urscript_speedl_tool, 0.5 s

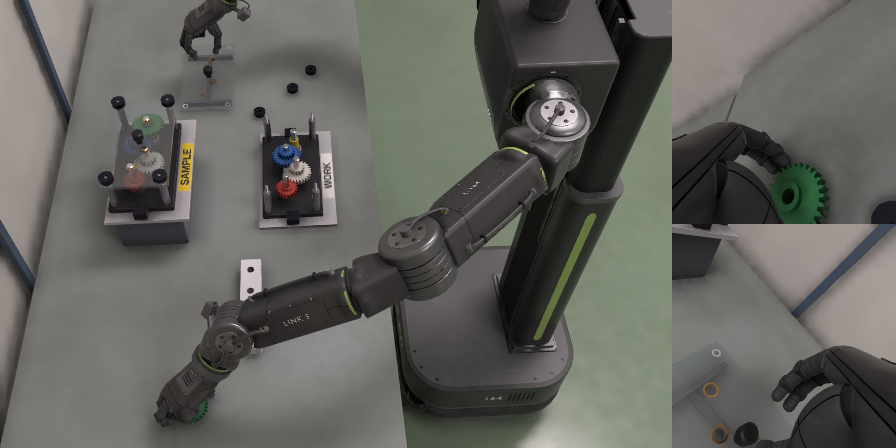R -283 1082 1276, 1 100 0, -97 0 -23, 32, tips 12 17 105, 20 62 105, 6 62 105, -8 34 56, -18 33 50. L -238 1160 498, 0 100 0, 84 1 54, 64, tips 13 -1 105, 20 -76 105, 5 -78 105, -9 -33 56, -18 -33 50. Base. Camera 1173, 0 80 60, 100 0 0

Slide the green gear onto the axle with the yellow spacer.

speedl(in_tool([0.000, 0.000, 0.000, 0.00, 0.00, 0.00]), a=5) # right
rq_move(153) # right
set_thumb([0.000, 0.000, 0.000]) # right
set_index([0.000, 0.000, 0.000]) # right
set_middle([0.000, 0.000, 0.000]) # right
set_ring([0.000, 0.000, 0.000]) # right
set_little([0.000, 0.000, 0.000]) # right
speedl(in_tool([0.000, -0.001, -0.001, -0.01, 0.00, 0.11]), a=5) # left
rq_move(89) # left
set_thumb([0.000, -0.007, 0.000]) # left
set_index([0.000, 0.012, 0.000]) # left
set_middle([0.000, 0.009, -0.001]) # left
set_ring([0.000, 0.000, 0.000]) # left
set_little([0.000, 0.000, 0.000]) # left
set_base([0.000, 0.000, 0.000])
